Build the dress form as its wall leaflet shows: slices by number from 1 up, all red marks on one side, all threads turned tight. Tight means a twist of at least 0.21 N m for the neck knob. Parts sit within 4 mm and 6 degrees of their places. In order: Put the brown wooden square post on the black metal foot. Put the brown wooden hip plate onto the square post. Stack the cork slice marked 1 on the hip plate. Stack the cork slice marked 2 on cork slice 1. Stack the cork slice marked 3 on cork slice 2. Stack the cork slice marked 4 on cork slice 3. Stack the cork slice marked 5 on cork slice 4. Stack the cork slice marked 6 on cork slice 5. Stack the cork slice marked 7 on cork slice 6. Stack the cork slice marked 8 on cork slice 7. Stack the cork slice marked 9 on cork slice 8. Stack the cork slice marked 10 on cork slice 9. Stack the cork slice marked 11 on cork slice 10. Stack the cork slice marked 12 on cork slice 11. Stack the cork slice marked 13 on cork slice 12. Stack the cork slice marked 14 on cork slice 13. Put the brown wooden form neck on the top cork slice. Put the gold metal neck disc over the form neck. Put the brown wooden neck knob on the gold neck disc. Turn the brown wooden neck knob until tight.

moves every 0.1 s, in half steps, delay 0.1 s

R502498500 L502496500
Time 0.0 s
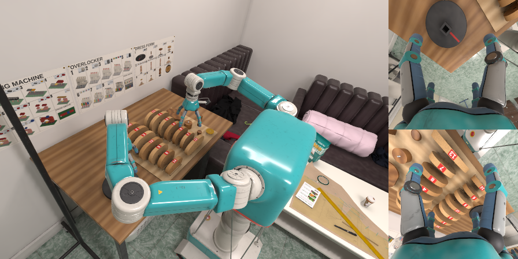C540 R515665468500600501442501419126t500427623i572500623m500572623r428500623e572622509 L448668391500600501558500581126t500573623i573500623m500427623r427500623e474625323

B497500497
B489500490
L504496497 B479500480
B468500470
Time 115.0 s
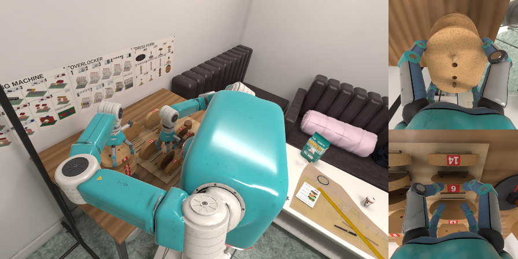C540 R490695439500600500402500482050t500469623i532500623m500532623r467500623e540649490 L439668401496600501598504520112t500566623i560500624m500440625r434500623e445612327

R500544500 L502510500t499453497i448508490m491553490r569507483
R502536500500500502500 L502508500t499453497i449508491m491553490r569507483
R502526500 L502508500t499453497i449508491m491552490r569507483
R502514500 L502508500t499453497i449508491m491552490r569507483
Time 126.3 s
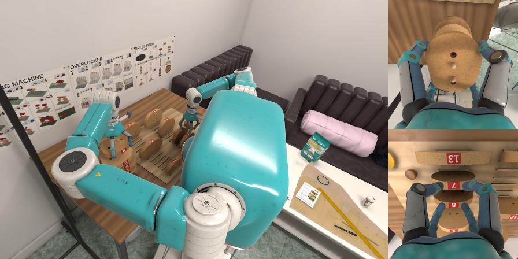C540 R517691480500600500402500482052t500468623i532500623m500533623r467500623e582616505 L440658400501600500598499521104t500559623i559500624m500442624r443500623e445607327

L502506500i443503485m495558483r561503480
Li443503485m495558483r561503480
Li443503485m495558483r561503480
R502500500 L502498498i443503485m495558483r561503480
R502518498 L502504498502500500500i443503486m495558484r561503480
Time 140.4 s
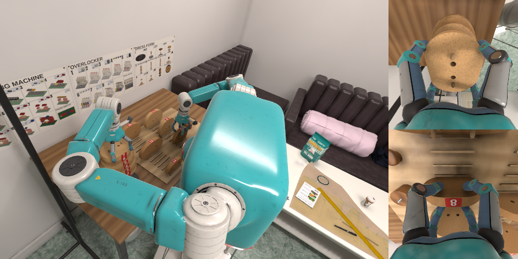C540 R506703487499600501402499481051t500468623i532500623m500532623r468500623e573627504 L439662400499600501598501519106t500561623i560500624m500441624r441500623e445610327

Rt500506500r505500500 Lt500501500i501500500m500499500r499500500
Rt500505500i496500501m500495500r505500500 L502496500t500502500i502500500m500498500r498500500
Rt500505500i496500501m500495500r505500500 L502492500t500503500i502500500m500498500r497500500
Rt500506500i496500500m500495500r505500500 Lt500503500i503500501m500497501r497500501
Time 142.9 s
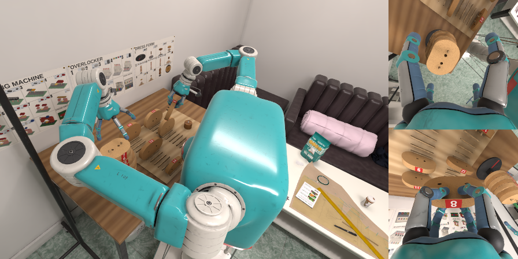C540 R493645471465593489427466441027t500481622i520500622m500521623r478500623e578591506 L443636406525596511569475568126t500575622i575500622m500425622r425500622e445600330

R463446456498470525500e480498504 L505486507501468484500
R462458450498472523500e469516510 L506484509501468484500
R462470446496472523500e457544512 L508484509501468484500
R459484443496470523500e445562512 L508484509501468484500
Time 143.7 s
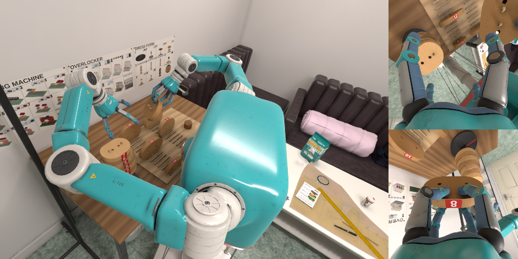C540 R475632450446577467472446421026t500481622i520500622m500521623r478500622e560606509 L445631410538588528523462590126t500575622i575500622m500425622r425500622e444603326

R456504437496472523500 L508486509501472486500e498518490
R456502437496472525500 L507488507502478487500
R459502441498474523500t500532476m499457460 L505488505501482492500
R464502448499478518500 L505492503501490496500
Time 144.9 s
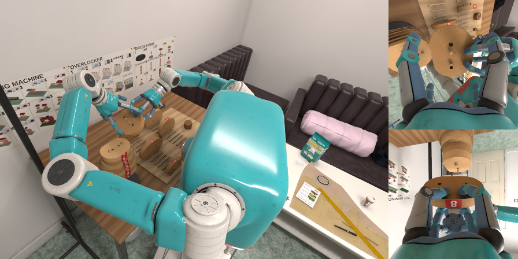C540 R457634424442558442521442421027t500481622i520500622m500521623r478500622e537626502 L447627413540582541491459591126t500575622i575500622m500425622r425500622e443606324

Ri458501462m499457460r543501461 L519534515500498498500
Ri458501462m499457460r543501461 L519532515
Ri458501462m499457460r543501461 L517528513500500500500
Ri458501462m498457460r543501461 L512520512
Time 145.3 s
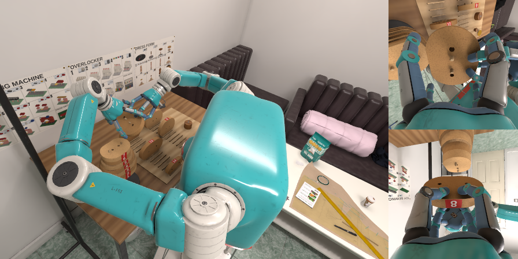C540 R457634424442558442521442421027t500481622i520500622m500521623r478500622e537626502 L450633415541581541490459591126t500575622i575500622m500425622r425500622e444610325

Ri458501462m498457460r543501461 L507510507
Ri458501462m498457460r543501461
Ri458501462m498457460r544501461
Ri458501462m498457460r544501461
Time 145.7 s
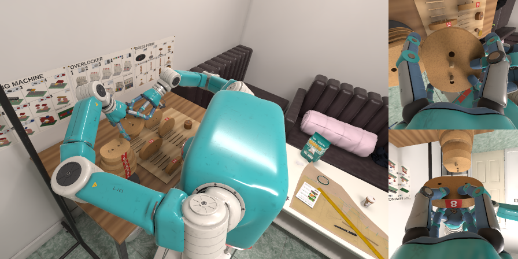C540 R457634424442558442521442421027t500481622i520500622m500521623r478500623e537626502 L452638417541582541490459591126t500575622i575500622m500425622r425500622e445612326

Ri458501462m498457460r544501461 Lt500494501i496500501m500503501r504500501
Ri458501462m498457460r544501461 Lt500492502i496500502r505500502
Ri458501462m498457460r544501461 L504498499t500493501r504500501
Ri458501462m498457460r544501461 Li493500501m500507501r506500501
Ri458501462m498457460r544501461 L502498500t500498500i494500500r505500500
Ri458501462m498457460r544501461 Lt500497500i501500500m500506500r505500500
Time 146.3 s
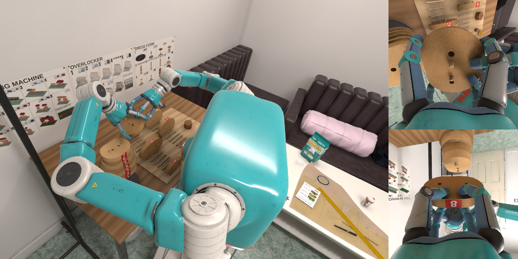C540 R457634424442558442521442421027t500481622i520500622m500521623r478500623e537626502 L452638417541582541490459591124t500567623i571500623m500429623r430500623e445612326

Ri458501462m498457460r544501461 Lt500502500m500500499r504500500
Ri458501462m498457460r544501461 Li502500500m500499500r504500500
Ri458501462m498457460r544501461 Lr504500500
Ri458501462m498457460r544501461 L502498500r504500500
Rt499531477i458501462m498457460r544501461 Lt500483503i476500505m500526503r522500502
Ri458501462m498457460r544501461 Lt500466502i450500502m500550498r546500496
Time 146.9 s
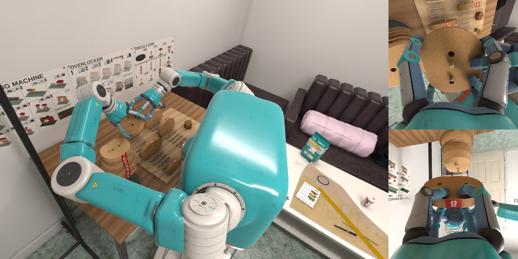C540 R457634424442558443521442421027t500481622i520500622m500521623r478500623e537626502 L452638418541582541490459591122t500568623i571500623m500433623r438500623e445612326

Ri458501462m498457459r544501461 Lt500453496i432500491m500566485r563500484
Rt500518491i474501485m498473484r527501485
R504496499t500500501i499500500m500499500r501500500 Lm500564485r562500483
R506494501t500499500i501500500m500501500r499500500 Li436500491
R507492503t500498500i503500500m500502500r498500500
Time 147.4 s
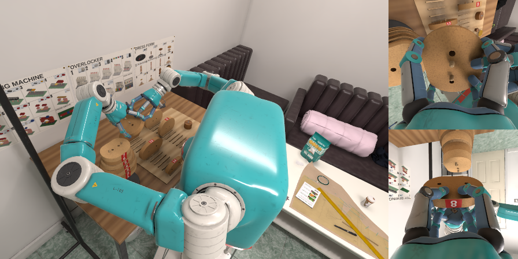C540 R457634424442558443521443421028t500480623i521500623m500522623r478500623e537626502 L452638417541582541490460591115t500566624i566500624m500437624r440500624e445612326

R514486512t500497499i503500499m500503499r497500499
R525478526t500492499i507500499m500507499r493500499
R534484539501508494500t500490500i509500500m500510500r491500500
R538506550501518484500t500493500m500507500r493500500
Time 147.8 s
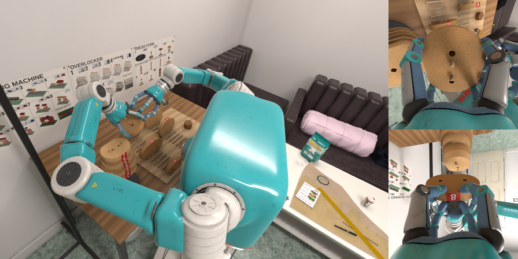C540 R461631428442558443520442421041t500473623i527500622m500528623r472500623e541623504 L452638418541582541490459591115t500566623i566500624m500437624r440500624e445612326

R536526552502524479500m500503500r497500500 L502496498500504502500
R530538551502528477500t500499500r500500501 L497498494501512506500
R526540550502528477500r501500500 L494498489500522510500i437501491m499563485r562501483
R526542550502528477500r501500500 L492498487499528514500i437501491m499563485r562501483
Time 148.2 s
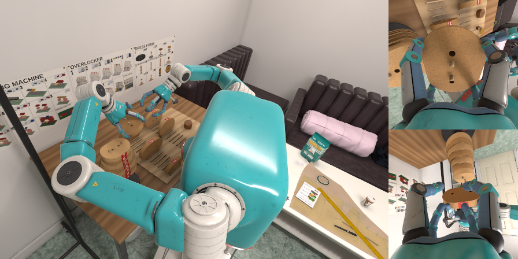C540 R468637440442568455495442419051t500468623i532500623m500533623r467500623e553617507 L451638417541583539497459591115t500566623i566500624m500437624r440500624e445611326

R524544551504530475500 L491500485499532516500i437501491m499563485r562501483
R522544553504530475500 L493500485499532516500i437501491m498563485r562501483
R518542556502528477500 L491498485499532516500i437501491m498563485r562501483
R517544558502528477500 L491500485497534517500i437502491m498563485r562501483
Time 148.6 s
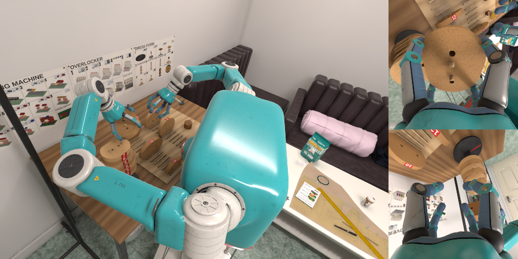C540 R472646451446578467470446421051t500468623i532500623m500533623r468500623e560613508 L449639414539587529520461590115t500566623i566500624m500437624r440500624e445608329

R515542558504528475500 L491500485497534517500i437502491m498563485r562501483
R513542559504528475500 L492498487499532516500i437502491m498563485r562502483
R512542557502528477500 L492500487499532516500i437502491m498563485r562502483
R512542557502530477500 L493500485499534516500i437502491m498563485r562502483
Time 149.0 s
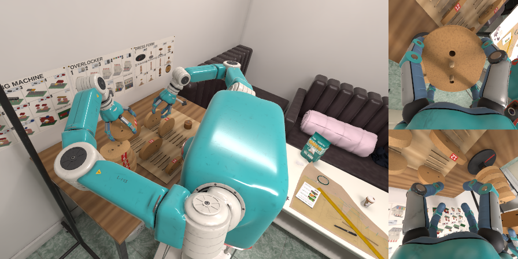C540 R476658466457588481442456431051t500468623i532500623m500533623r468500623e563611508 L447639410533593518550467580115t500566623i566500624m500437624r440500624e446604331

R512540557504530477500 L494498487499534516500i437502491m498563485r562502483
R512540555504528475500 L493500485497532517500i437502491m497563485r562502483
R512542557502528475500 L493500485497532517500i437502491m497563485r562502483
R511542559502528477500 L491498485499532516500i437502491m497563485r562502483
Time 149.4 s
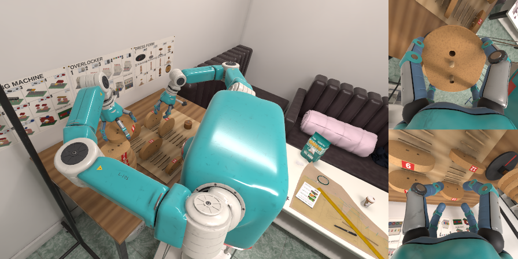C540 R478668479470595491421470446051t500468623i532500623m500533623r468500623e563613508 L445640407524597509573476565115t500566623i566500624m500437624r440500624e446602332

R512542557504528477500 L493500485499534516500i437503491m497563485r562502483
R512542557504530477500 L493500485499534516500t500453496i437503491m497563485r562502483
R511540557504528477500 L491500485499532516500i437503491m497563485r562502483
R510538553502524479500 L491502485499532516500i438503491m497563485r562502483
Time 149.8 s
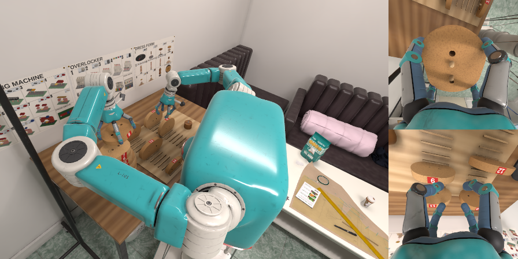C540 R481676490484599497409484463051t500468623i532500623m500533623r468500623e560616508 L443641404515599504587485546115t500566623i566500624m500437624r440500624e445600331

R511534547503522481500 L493508485499530516500i438503492m497563485r562503483
R509528539503520483500 L494518487499526514500i438503492m497563485r562503483
R507518527502514489500 L496530489498520511500i438503492m497563485r562503483
L499540494499512506500i438503492m496563486r562503483
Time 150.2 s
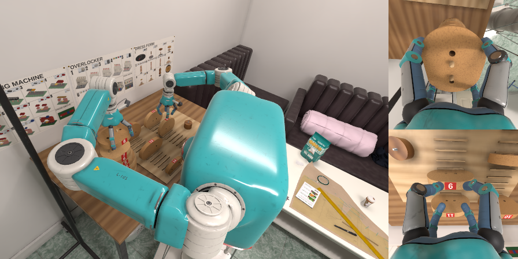C540 R483685502500600500402500481051t500468623i532500623m500533623r468500623e555620507 L440644401502600500597498523115t500566623i566500624m500437624r440500624e444599328

R502500502 L501534496500506502500i438503492m496563486r562503483
L502514498i439503492m496563486r562503483
Li439503492m496563485r562503482
Li439503492m496563485r562503482
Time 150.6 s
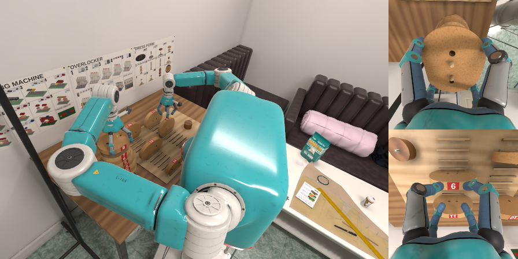C540 R483686503500600500402500482051t500468623i532500623m500533623r468500623e555621507 L439650400500600500598500519115t500566623i566500624m500437624r440500624e444603327

Li439503492m496563485r562503482
R502508500 L504502499500498502500i439503493m496563486r562503483
R504526497 L504508497501496504500i439504492m496562486r563503482
R504542497 L501510496501496504500i439504493m496562486r563503482
R504546497 L502510498i440504493m496562486r563503482
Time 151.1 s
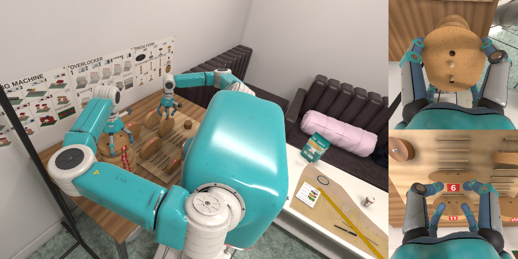C540 R484689503500600500402500482051t500468623i532500623m500533623r468500623e555622506 L440652400499600500598501521115t500566623i566500624m500437624r440500624e444603327

R502538500 L502508500t500452496i440504493m496562486r563503482
R504530499 L502508500i440504493m496562486r563503482
R502520500 L502508500i440504493m496562486r563503482
L502508500i440504493m496562486r563503482
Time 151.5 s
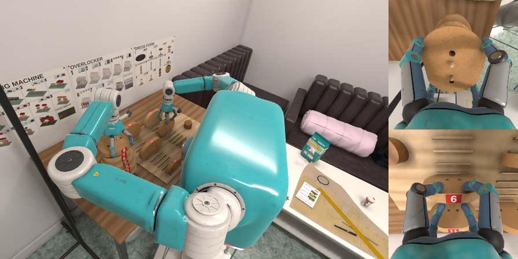C540 R484698503500600500402500482051t500468623i532500623m500533623r468500623e554627505 L439654400498600500598502522115t500566623i566500624m500437624r440500624e444605326

L500508500i440504493m496562486r563503482
L502506500i440504493m496562486r563503482
L502504500i440504493m495562486r563503482
Li441504494m495562487r563503482
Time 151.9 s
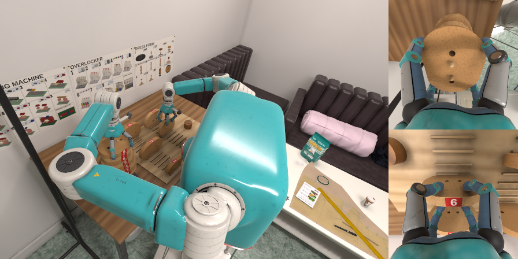C540 R484699503500600500402500482051t500468623i532500623m500533623r468500623e554628505 L439656400498600500598502522115t500566623i566500624m500437624r440500624e444606326

Li441504494m495562487r563503482
Li441504494m495562487r563503482
Li441504494m495562487r563504482
Rt500504500i496500500m500496500r505500500 Lt499475502i469502503m497533500r535502498
L502498498t500501500i500500501m500500501r500500501
Rt500504500i496500500m500496500r505500500 L504496497t500501500i501500500m500499500r499500500
Rt500504500i496500500m500496500r505500500 L502494500t500502500i502500500m500498500r498500500
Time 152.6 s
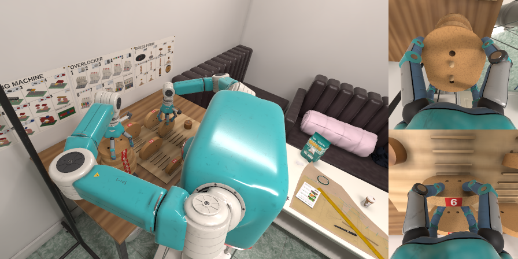C540 R484699503500600500402500482046t500471623i530500623m500530623r471500623e554628505 L439657400498600500598502522118t500567623i567500624m500436624r439500624e444606326

Rt500504500i496500500m500496500r505500500 L502494500t500502500i502500500m500497500r497500500
Rt500504500i496500500m500496500r505500500 L502492500t500507499i507500497m500492499r490500500
Rt500504500i496500500m500496500r505500500 Li509500496r490500499
Rt500504500i496500500m500496500r505500500 Lt500503500i505500497
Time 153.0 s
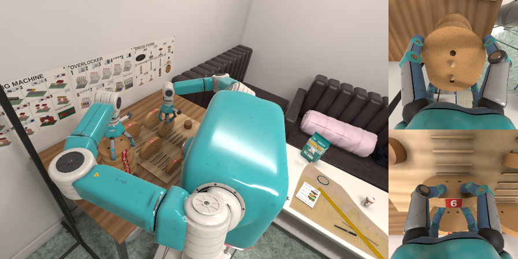C540 R484699503500600500402500482037t500475623i526500623m500526623r476500623e554628505 L440656399498600500598502521126t500572623i572500623m500431623r433500624e444605326

Rt500499500i496500500m500496500r500500499 Li501500500
Rt500501500i499500500m500499500r502500499 Li497500502
Rt500515493i481500491m500481491r522500489
Rt500528483i465500476m500465476r538500474 Li498500501
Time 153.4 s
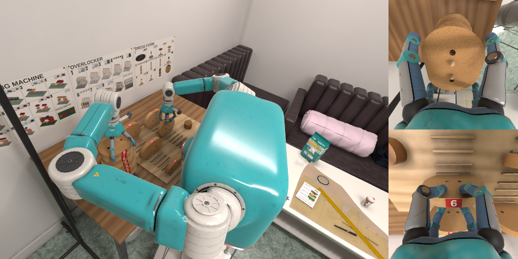C540 R484699503500600500402500482034t500476623i524500623m500523623r477500623e554628505 L439656399498600500598502522126t500575622i576500621m500426623r427500623e444605326

Rt500534475i457500462m500458463r544500460
R502486500i458500463m500459464r543500461 L502484500t500507495i507500495m500492495r492500495
R502464500t500531477 L502464500
R502438498500500502500t500531478 L502442500500498500500r493500496e500480500
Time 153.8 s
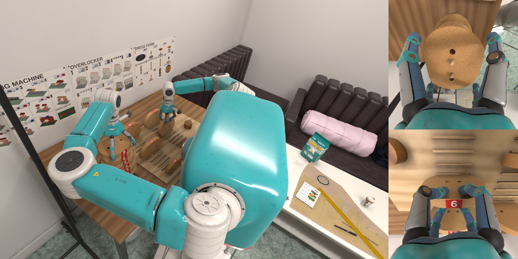C540 R484697503500600500402500482027t500480621i521500622m500521622r480500622e554627505 L439654400498600500598502522126t500578620i577500621m500423621r423500621e444605326

R499416496 L502422500502494500500
R498402490499494506500 L505422503501488494500
R496398478498486513500 L505440507500478488500
R492400469497478517500 L508462511501470486500
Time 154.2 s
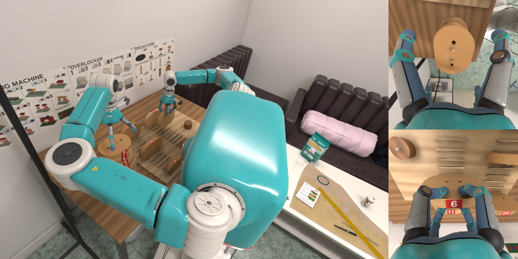C540 R484682501497600500402498480027t500480621i521500622m500521622r480500622e556619507 L440640400500600501596500526126t500582617i581500618m500418618r419500618e444598327

R491406461498474521500 L508476511503468483500
R488408457498472523500 L508482511503468483500
R490408459498470523500 L506484511501468484500
R490408459496470525500 L506484511501468484500
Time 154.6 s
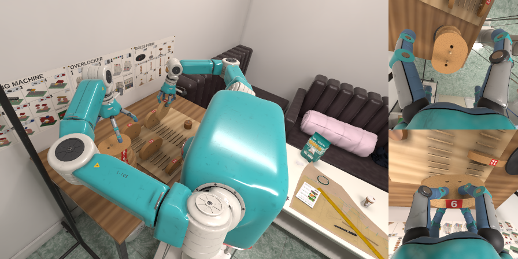C540 R481661493483598497409483462027t500480621i521500622m500521622r480500622e561608509 L441634403512599504587488548126t500582617i581500618m500418618r418500618e445596330

R490408459496472525500 L508484509503468483500
R488412457498472523500 L508484509503468485500
R488416455498472523500 L506484509501468486500
R487426454496472525500 L506484509501468484500
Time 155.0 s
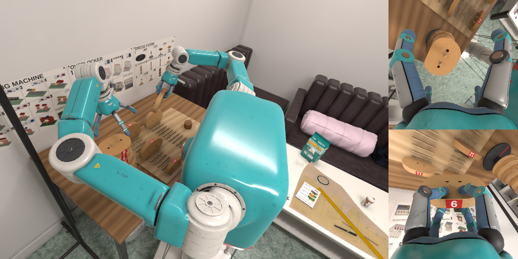C540 R478639482465593489427466441027t500480621i521500622m500521622r480500622e565600509 L443631405524597511568476570126t500582617i581500618m500418618r418500618e445597330

R484436448496470525500 L508484509503468483500
R483450442498470523500 L508484509503468483500
R482462436498472523500 L506484509503470483500
R479474433496472525500 L506484509501470484500
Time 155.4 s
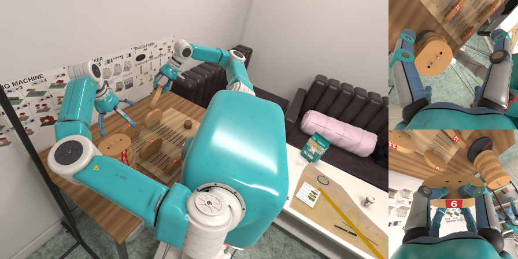C540 R474628472454586479446455429027t500480621i521500622m500521622r480500622e564598509 L444628407532593518548468582126t500582617i581500618m500418618r418500618e445598330

R479486429496470525500 L508484509501468484500
R478496427498472523500 L508484509503468485500
R478500425498472523500 L508484509503468485500
R478502423496472525500 L508484509501470484500
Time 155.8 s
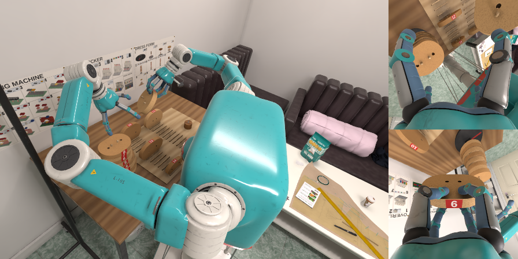C540 R469625456445577467472446421027t500480621i521500622m500521622r480500622e557606509 L446625410537588528523462590126t500582617i581500618m500418618r418500618e444599327

R478502423496472525500 L508484509501472486500
R478502425498470523500 L508484509502476487500
R478502425498472523500 L505488505502480489500
R479502431498476521500 L505492503501486492500
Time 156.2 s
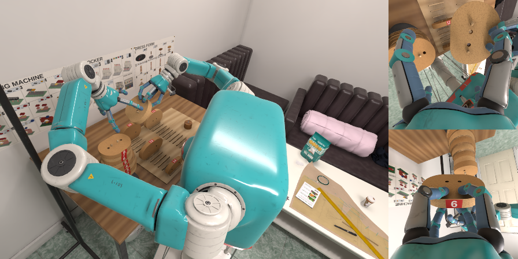C540 R463626439442566453500442419027t500480621i521500622m500521622r480500622e547616507 L447622412540584537499460592126t500582617i581500618m500418618r418500618e443600325

R483502440499478518500
R488500459499484514500 L504496501500498500500
R497498482
hold
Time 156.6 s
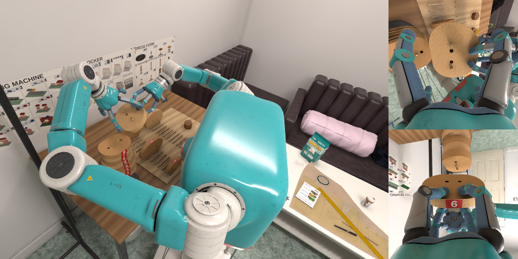C540 R459626426442557442522442421027t500480621i521500622m500521622r480500622e538624503 L447621413540582540491460591126t500582617i581500618m500418618r418500618e443601324

Rt500530479m500459463r543500462
hold
L505506503502502500500
L514520510504502499500
L519532515504502497500
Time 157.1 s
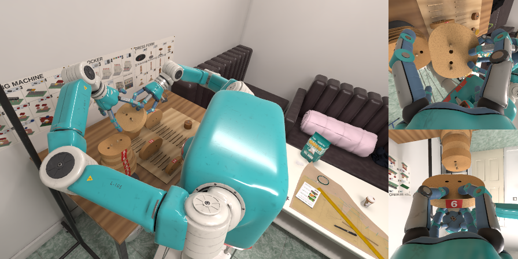C540 R459626426442557442522442421027t500480621i521500622m500521622r480500622e538624503 L448622413541582541491459591126t500582617i581500618m500418618r418500618e443601324

L521534516504502497500
L519530515
L517524513
L512514508
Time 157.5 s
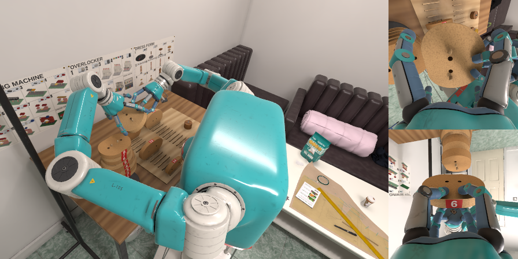C540 R459626426442557442522442421027t500480621i521500622m500521622r480500622e538624503 L451628416542580542492457590126t500582617i581500618m500418618r418500618e444606326

hold
L502498500
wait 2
L502498500t500495503i497500502m500504502r506500503
L504500499502502500500m500504502
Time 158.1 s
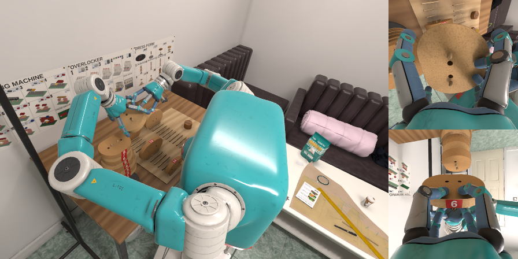C540 R459626426442557442522442421027t500480621i521500622m500521622r480500622e538624503 L453631418542580542492457590126t500582617i581500618m500418618r418500618e444608326

Lt500496503i497500502m500504502r505500503
L502496500500500500500t500498502i497500502m500503502r504500502
Lt500498501i497500502r504500502
Lt500497502i496500502m500502502r504500502
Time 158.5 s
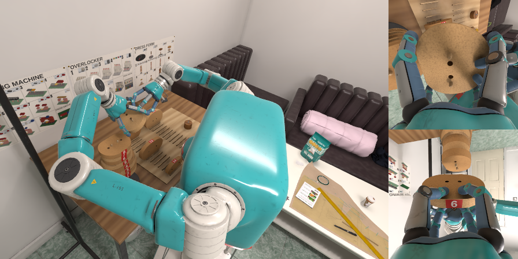C540 R459626426442557442522442421027t500480621i521500622m500521622r480500622e538624503 L453632418543580542492457590126t500577621i578500620m500422620r424500621e444608326

L502498500t500497502i496500503m500503502
Lt500497502i501500500m500504503r507500501
Lt500496501m500505502
Lt500493502i486500505m500512504r511500504
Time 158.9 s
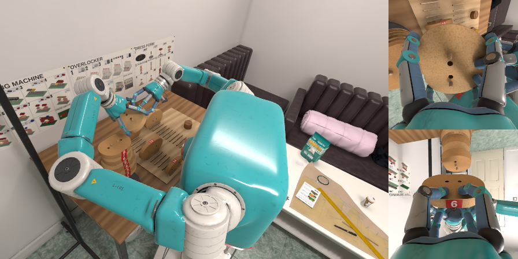C540 R459626426442557442522442421027t500480621i521500622m500521622r480500622e538624503 L453632418543580542492457590126t500574623i577500621m500424622r427500623e444608326

Rt500524486i465500474m499465474r536500474 Lt500476505i458500507m500538506r535500505
Rt500509497i486500494m500486494r514500494 Lt500459503i435500500m500561499r560500497
R504494501t500499500i501500500m500501500r499500500 Lt500454502i430500495m500567495r568500492
R505494503t500498500i502500500m500502500r498500500 Li431500495
R507492507t500498499i503500500m500503500r497500500
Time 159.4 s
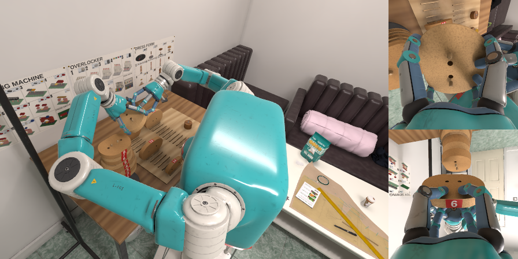C540 R459626426442557442521442421030t500478622i522500622m500522622r479500623e538624503 L453631418543580542492457590126t500570623i572500622m500430623r431500624e444608326

R520482519t500497500i503500500m500503500r497500500 Lr567500491
R530478533501504496500t500492500i508500500m500508500r491500500
R533496547502514487500t500491500m500508500r491500500
R531520555501522482500t500495500r494500500 L502496500500502502500
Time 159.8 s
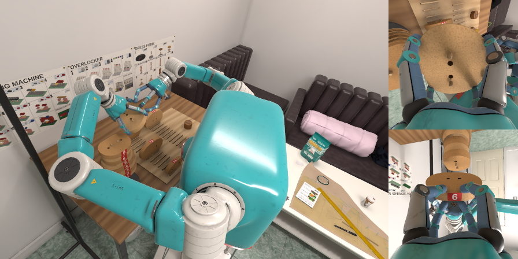C540 R462624429442557442521442421037t500475622i526500622m500525623r475500623e543620505 L453632418543580542492457590126t500571623i572500622m500429623r432500624e444608326

R527536556502526479500t500499501m500503501 L499498496499508504500
R522544553502528477500i501500501 L496498491499516508500
R515546550502528477500 L494498487500524512500
R509546549504528475500 L491500485499530516500
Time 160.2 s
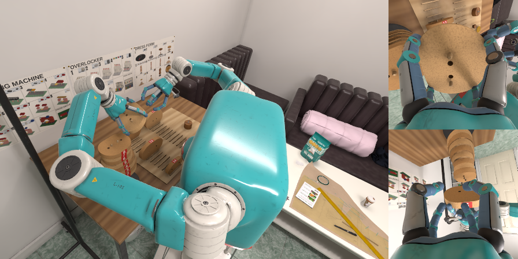C540 R468631443442568455495442419051t500468623i532500623m500533623r468500623e555615508 L452632417543582539499457590126t500571623i572500622m500429623r432500624e444607327

R500548547504530475500 L491500485497532517500
R489548541502530477500 L491500485497532517500
R476548533502528477500 L491500485499532518500
R465548529504528475500 L491500485499532518500i432501495r567501491
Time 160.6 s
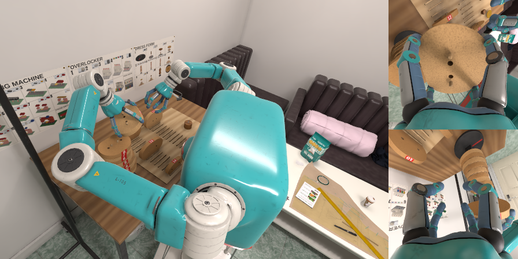C540 R468642453446578469467446422051t500468623i532500623m500533623r468500623e557615508 L450633414540587528526460588126t500571623i572500622m500429623r432500624e445604330

R460546528504528475500 L489500484499532516500
R460544526504528477500 L491500485499532516500i432501495r567501491
R460546526504528477500 L493500485497534519500i432501495r567501491
R460544526504528477500 L493500485497534517500i432501495r567501491
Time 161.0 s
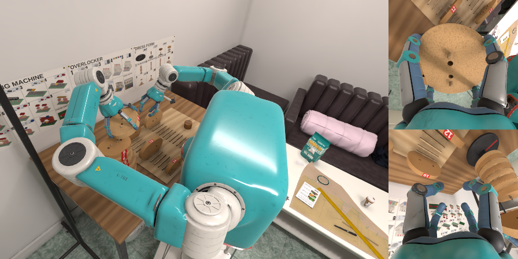C540 R460653460456588481442456431051t500468623i532500623m500533623r468500623e545620506 L447633410534592518552466578126t500571623i572500622m500429623r432500624e446601331

R458544526504528477500 L493500485499532516500i432502495r567502491
R458544524502528477500 L493500485499532516500i432502495r567502491
R458544524502530477500 L493500483499532518500i432502495r567502491
R458544526504530477500 L491500485499532518500i432502495m501565495r567502491
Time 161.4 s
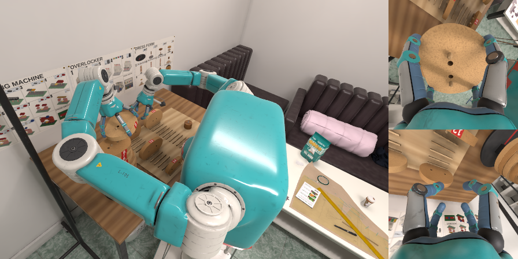C540 R451663466468594490424468444051t500468623i532500623m500533623r468500623e532624501 L446634407526596510571474565126t500571623i572500622m500429623r432500624e446598332

R458546528504528477500 L493500485497532517500i432502495r567502491
R458546528502528477500 L493500483497532517500i432502495r567502491
R460542526502528479500 L493500483499532516500t500454501i432502495r567502491e494500491
R462538523505524481500 L493504483499532516500i432502495r567502491e494502489
